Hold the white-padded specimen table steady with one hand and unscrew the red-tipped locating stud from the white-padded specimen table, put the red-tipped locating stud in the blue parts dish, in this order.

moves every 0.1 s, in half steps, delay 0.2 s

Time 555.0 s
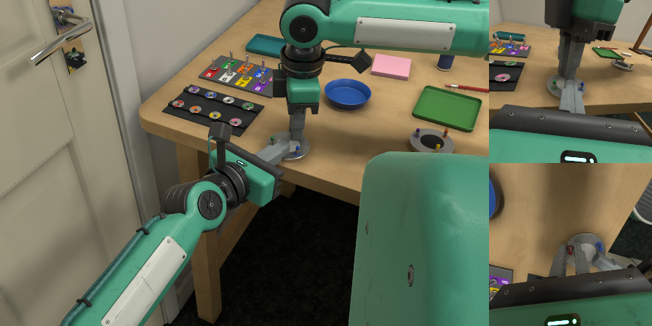C543 R522633411500600501481501402014e611576386 L515631401564514576576500435000e439630277

R500500498498614500500e498502502
R500500500500614500500
R500500500500614500500
R500498498500614500500
R500498498500614500500
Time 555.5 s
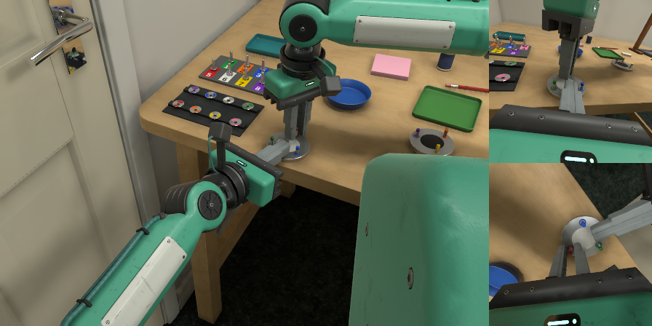C543 R522633412500600500406500467014e611575386 L515631401564514576576500435000e439630277

R500498498500614500500e500500500
R500500500500614500500
R500500500500600500486
R500498500500522500500
R500498498500438500500
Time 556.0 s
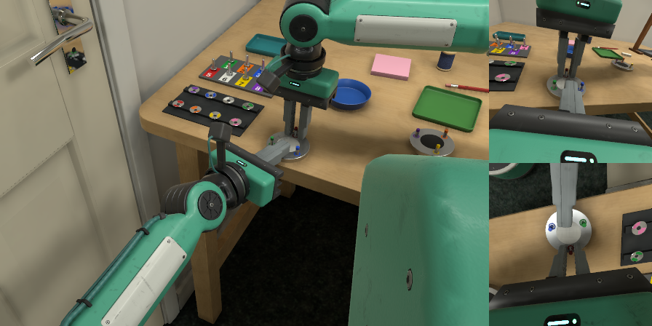C543 R522633412500600500423500564012e611573386 L515631401564514576576500435000e439630277

R500498498500394500500
R500498498500386500500
R500498498500386500500
R500498498500386500500
R500498498500386500500
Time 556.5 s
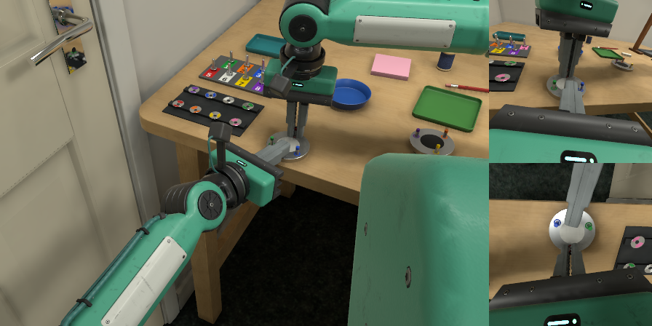C543 R522633412500600500400500507005e611575386 L515631401564514576576500435000e439630277

R502498498500386500500
R502498498500386500500
R502498498500386500500
R502498498500386500500
R502498498500386500500
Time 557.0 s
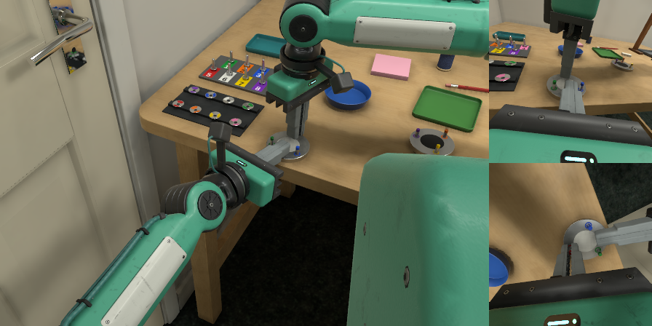C543 R522633411500600501444501417005e612576386 L515631401564514576576500435000e439630277

R502498498500386500500
R502498498500386500500
R502498498500386500500
R502498498500384500500
R502498498500386500500
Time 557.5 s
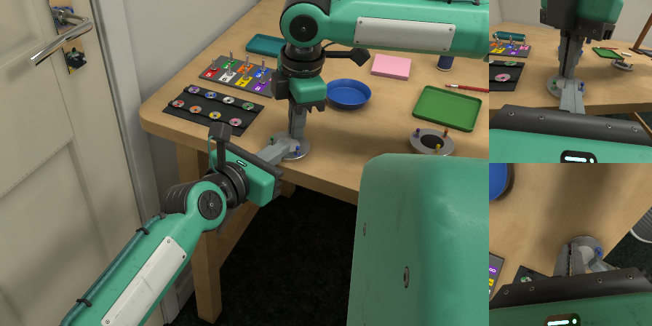C543 R522633411500600500543500410005e612578387 L515631401564514576576500435000e439630277

R502498498500386500500
R502500500500386500500
R502500500500386500500
R502498500500386500500
R502500500500394500500
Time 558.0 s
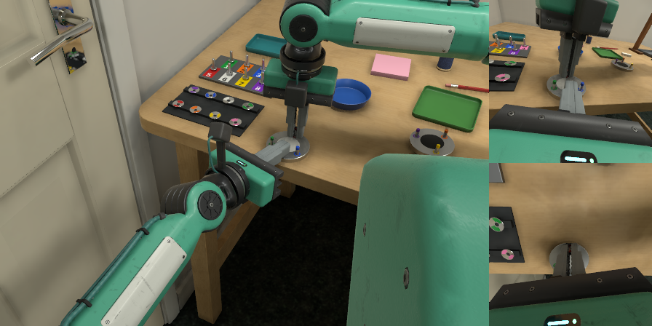C543 R522633411500600500600500492005e612579387 L515631401564514576576500435000e439630277

R502500500500432500500
R502500500500474500500
hold
hold
R500500498500548500510
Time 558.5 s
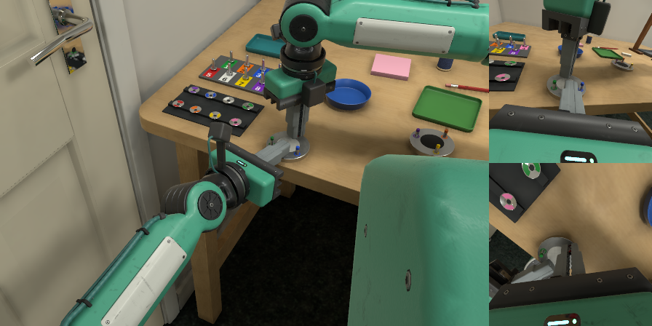C543 R522633411500600500586500552005e612579387 L515631401564514576576500435000e439630277

R500498500500594500509
R500498500500614498500
R500498498500614498500
R500500498500614500500
R502498498500614500500
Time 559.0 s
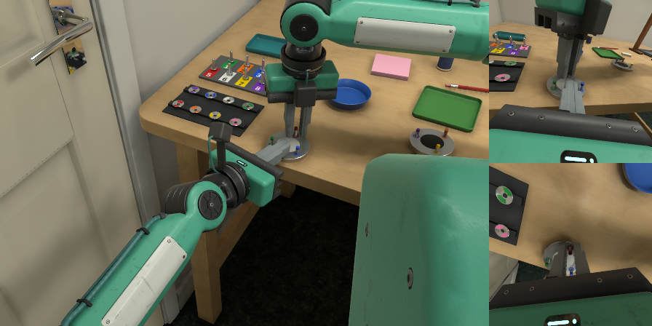C543 R522633412500600500600500501014e612579387 L515631401564514576576500435000e439630277

R500498500500614500500
R500498500500614500500
R500500500500614500500
R500500498500614500500
R500498498500614500500
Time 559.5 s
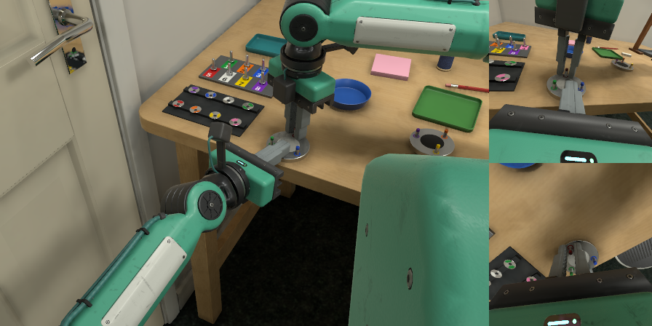C543 R522633412500600501542500409014e612577386 L515631401564514576576500435000e439630277

R500498498498614500500
R500498500498614500500
R500500500500614500500
R500500500500614500500
R500498498500614500500e502504500
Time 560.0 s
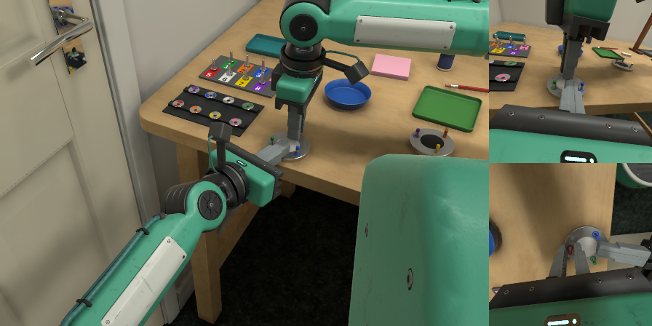C543 R522632411500600500443500418014e611575386 L515631401564514576576500435000e439630277

R500498498500614500500
R500498498500614500500
R500500500500614500500
R500500500500614500500
R500498500498614500500
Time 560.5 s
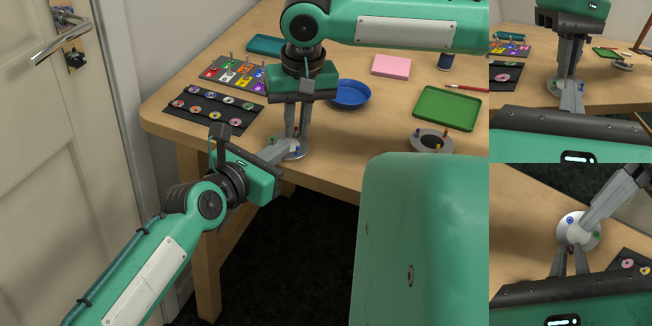C543 R522632411500600501400500508014e611575386 L515631401564514576576500435000e439630277

R500498498500600500486
R500498498500522500500
R502500498500438500500
R502500498500394500500
R502500498500386500500
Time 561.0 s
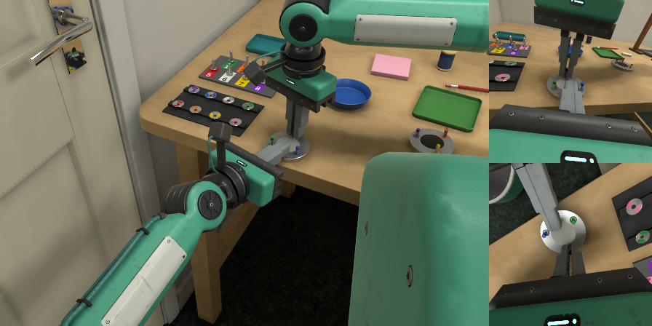C543 R522632411500600500422500563005e611574386 L515631401564514576576500435000e439630277

R500500498500384500500
R500500500500386500500
R500500500500386500500
R500500500500386500500
R500500498500386500500
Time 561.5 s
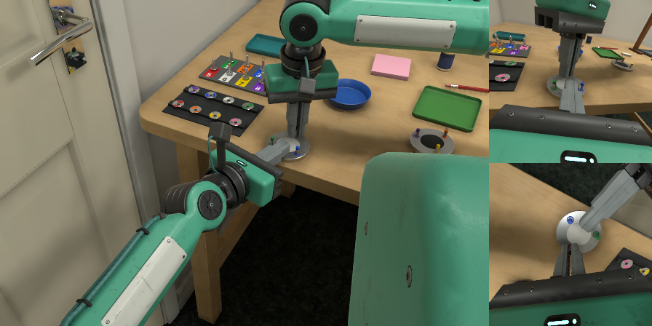C543 R522632411500600500406500466005e611576386 L515631401564514576576500435000e439630277

R500500498500386500500
R500500498500386500500
R500500498500386502500
R500500498500386502500
R500500498500386500500
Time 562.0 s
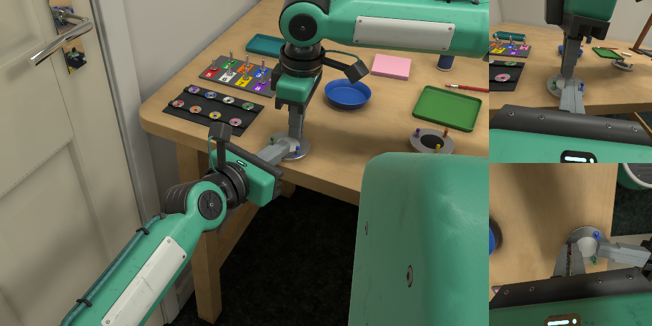C543 R522632411501600500482500402005e611577387 L515631401564514576576500435000e439630277

R500500498500386500500
R500500498500386500500
R500500498500386500500
R500500498500384500500
R500500498498384502500
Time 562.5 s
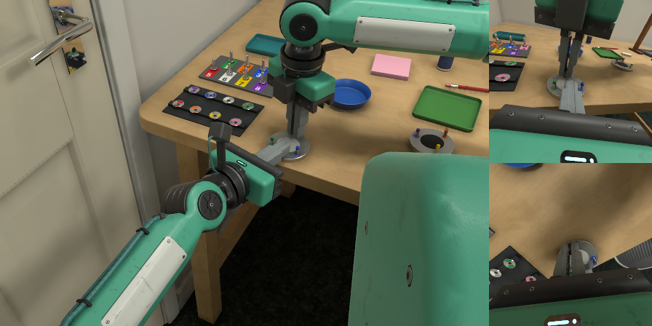C543 R522632411501600501576500435005e611578387 L515631401564514576576500435000e439630277

R500500498498386502500
R500500498500386500500
R502500498500394500500
R502500498500432500500
hold
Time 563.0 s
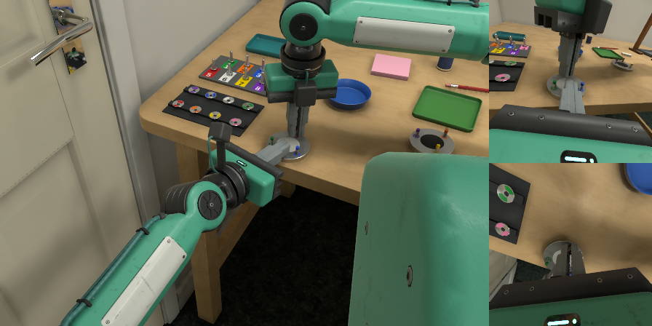C543 R522632411501600501594499533005e611579387 L515631401564514576576500435000e439630277

hold
hold
R500500498498546500510
R500500498498594500509
R500500500500614500500
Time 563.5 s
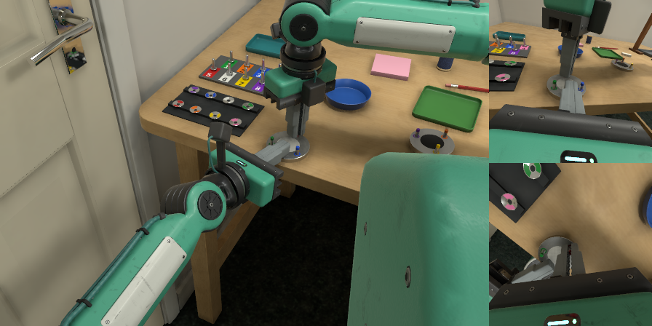C543 R522632411500600501587500549005e612579387 L515631401564514576576500435000e439630277

R502498500500614498500
R500498498500614500500
R500498498500614500500
R500498500500614500500
R500500500500614500500
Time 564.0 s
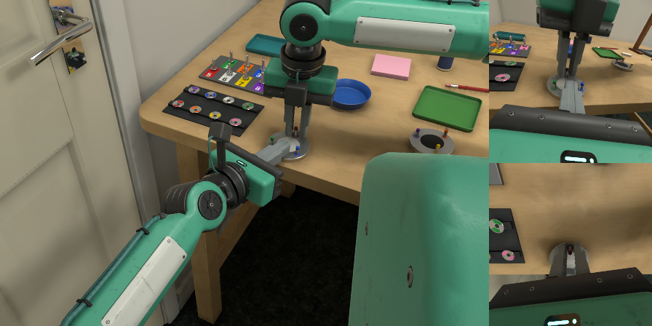C543 R522632411500600500587500451014e612577387 L515631401564514576576500435000e439630277

R500500500500614500500
R502500498498614498500
R502498498498614500500
R500498500500614500500
R500498500500614500500e500508502
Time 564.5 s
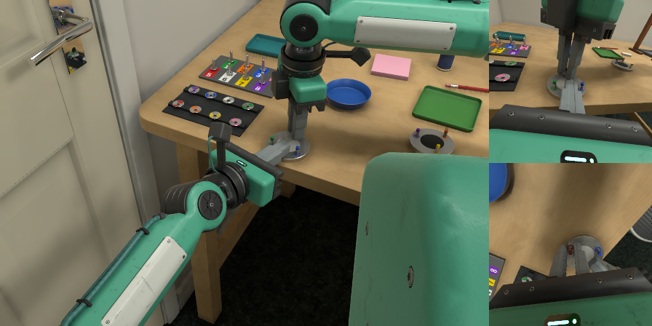C543 R522633411501600500502500400014e612576386 L515631401564514576576500435000e439630277

R498500500500614500500
R500500498500614500500
R500500498500614498500
R500498498500614500500
R500500500500614500500
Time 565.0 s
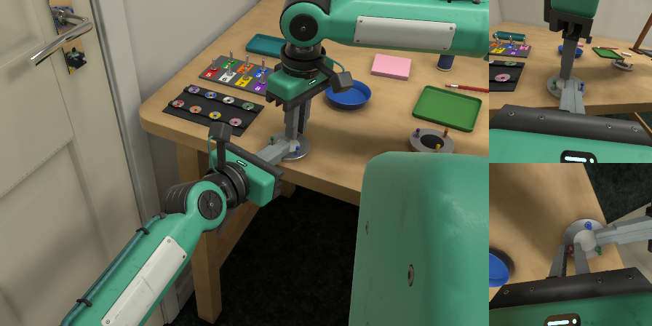C543 R522633411500600500415500448014e611576386 L515631401564514576576500435000e439630277

R502498500500616500500
R500498500500614500500
R500498498500614500500
R500500498500600500486
R500500498500522500500
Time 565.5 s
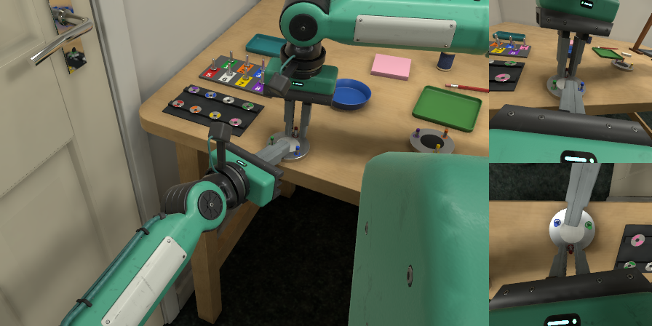C543 R522632411501600500412500548014e611574386 L515631401564514576576500435000e439630277

R500498500500438500500
R500498498500394502500
R500498498500384502500
R500500498500384500500
R500500498500386500500
